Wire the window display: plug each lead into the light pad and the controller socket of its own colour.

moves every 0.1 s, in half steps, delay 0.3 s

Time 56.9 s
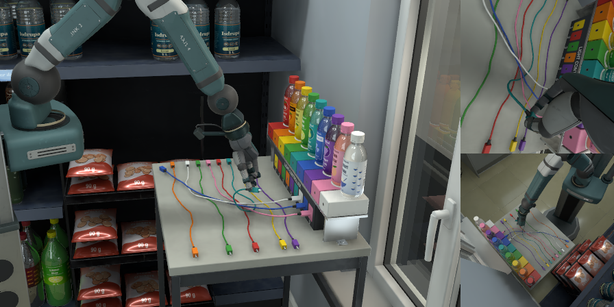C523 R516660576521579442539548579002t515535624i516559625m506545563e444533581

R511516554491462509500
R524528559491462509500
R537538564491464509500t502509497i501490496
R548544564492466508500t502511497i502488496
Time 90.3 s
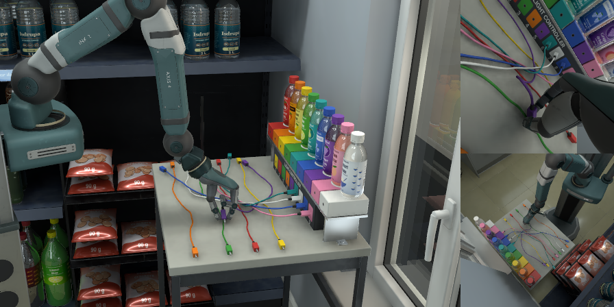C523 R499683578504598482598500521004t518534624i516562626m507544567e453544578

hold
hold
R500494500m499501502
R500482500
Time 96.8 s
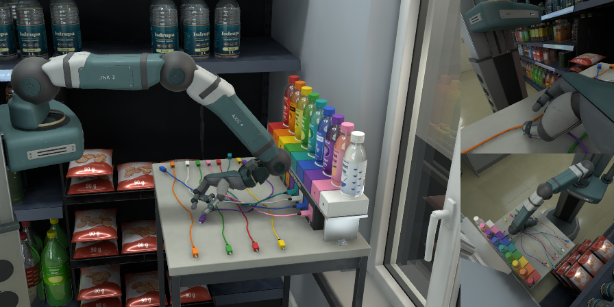C523 R484678579448564444423493564011t515528624i515566625m506543574e469589587

R500514500
hold
hold
Rt500505500i500496500
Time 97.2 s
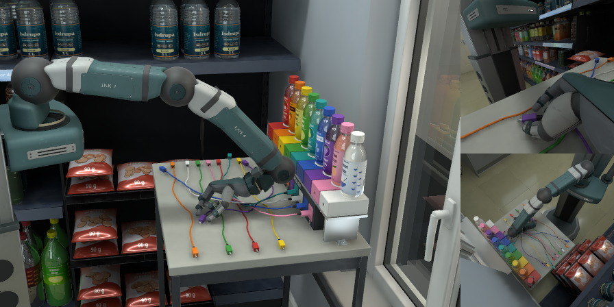C523 R486684579447563443423493564011t515528624i515566625m506543574e469599587

hold
Ri500496500
Rt500504500i501495500
Rt500504500
Rt500504500i501495500
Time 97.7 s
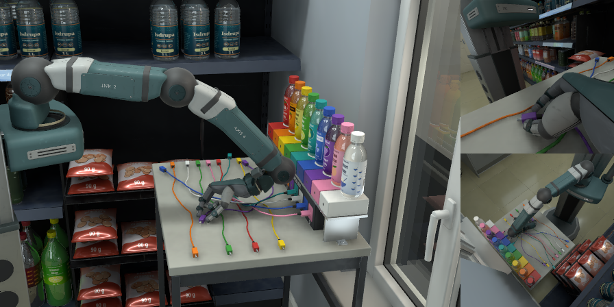C523 R487684579447563443423493564007t515531624i515564625m506543574e469599587

Rt500506498i500494498m500500499
Rt501513495i502487495m500500497
R500500500499500498500t502519492i503482492
R501492502494504496500m500500497
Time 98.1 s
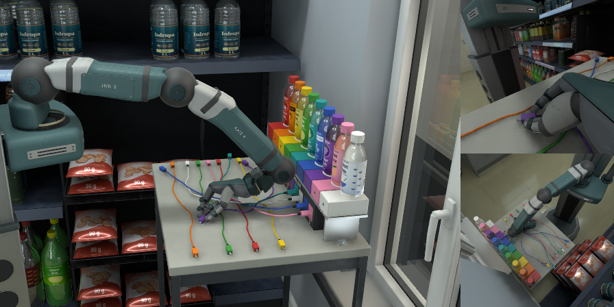C523 R487684579447563443423493564003t516534625i516561626m506543574e469599587

R499484503486508493500t502519493i503483494m500500497
R499474503479512487500t501519493m500500497
R499470503473516483500m500500497
R499466503470520482500i502483493m500500497
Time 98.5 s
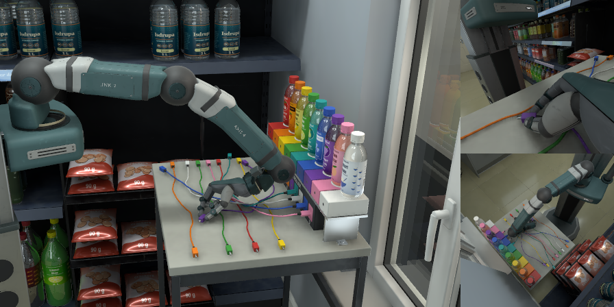C523 R487683580447562442424496565000t516535624i516558624m506543571e469598587

R499466503470520482500
R502468504470522481500m500500497
R503470503470524481500
R503476503472524482500t502519493m500500497
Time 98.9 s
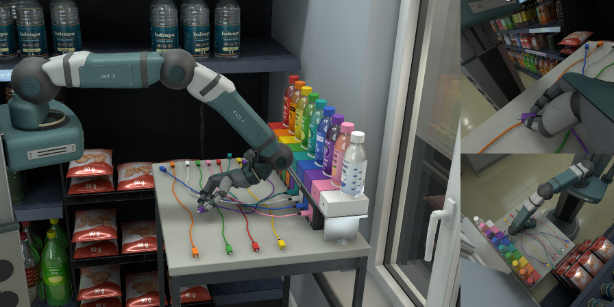C523 R486677580447556437433517572000t516535624i516558625m506544568e469588588

R504480505475524483500
R505484507475524483500
R507486506475526483500m500501498
R506486504475528483500
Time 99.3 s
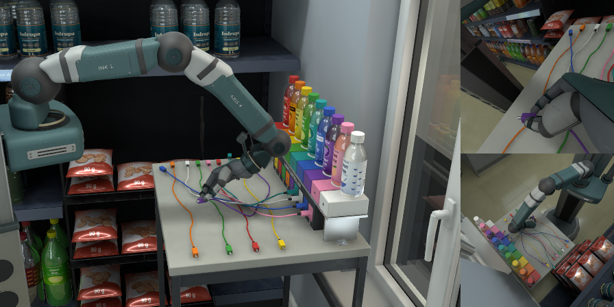C523 R487671581444550435449541576000t516535624i516558625m506544565e468577588

R506488504475528483500
R506488504477528482500
R507490506477530482500
R507490506479530481500
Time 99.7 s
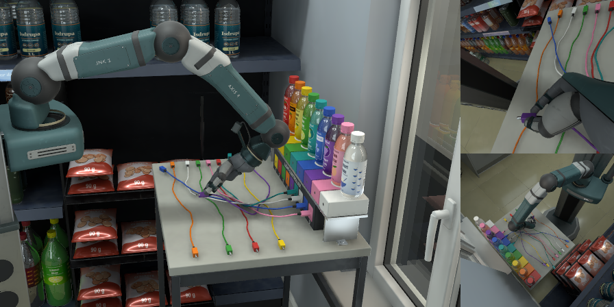C523 R488668582437546437469560574001t516535624i516558625m506545563e466571588

R507490506479530483500
R507492506481530482500
R508492503481532482500
R508492503481532482500
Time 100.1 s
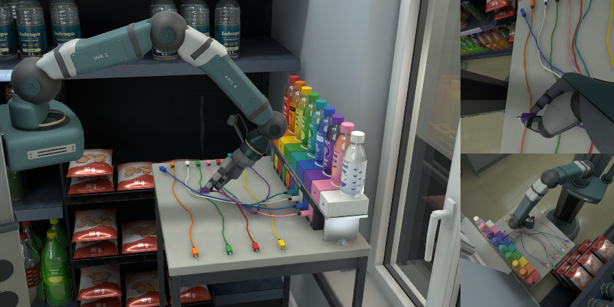C523 R489666584431544443492574567001t516535624i516558625m506545562e464565587

R506492504482532484500
R507492506484532483500
R507492506484534483500
R506490504484534483500
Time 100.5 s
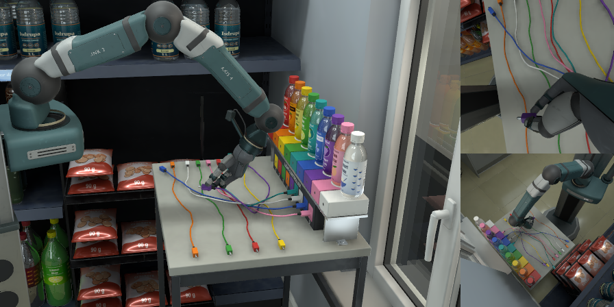C523 R490665585424546453516582555001t516535624i516558625m506545562e462559586

R506492504486534484500
R506492504486534484500
R506492504486536484500
R506492504488536483500
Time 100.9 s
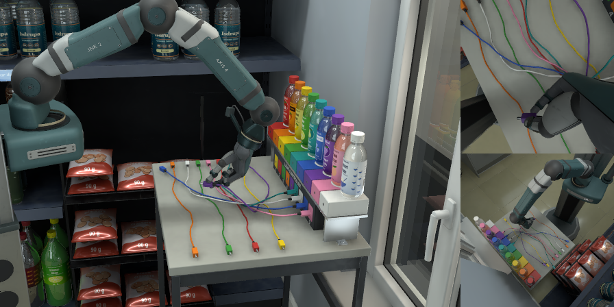C523 R491663587420550467537584539001t516535624i516558625m506545562e459554586

R506494504489534485500
R503496503493522490500
hold
hold
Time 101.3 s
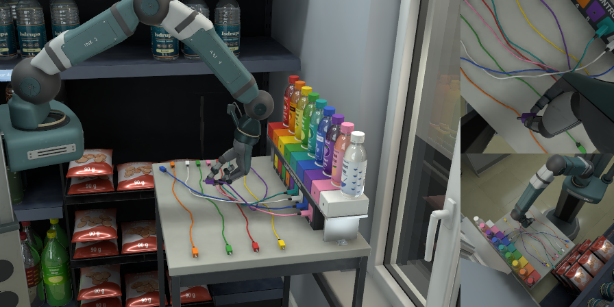C523 R492662589420557482554582520001t516535624i516558625m506545562e456548585

hold
R501498502498514495500
R504494505493528488500
R504492505491536484500
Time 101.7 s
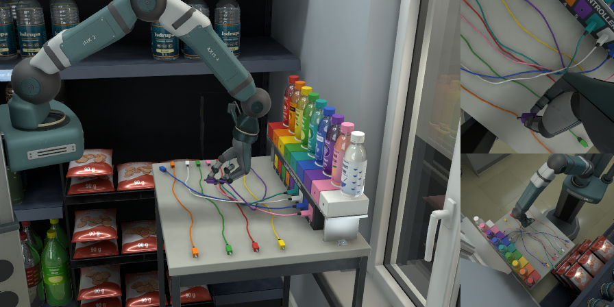C523 R493662589421559487558580515001t516535624i516558625m506545562e454546584

R504492505493538484500
R504492505493538484500
R504492505495538485500
R504494505495538485500
